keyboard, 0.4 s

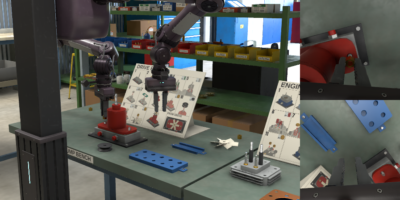R 36 412 1589, 0 100 0, -97 -1 -23, 20. L -200 480 1769, 0 100 -1, -47 0 88, 16. Base. Camera 574, 0 23 97, 100 1 0

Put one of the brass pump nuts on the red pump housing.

L> f5 x5
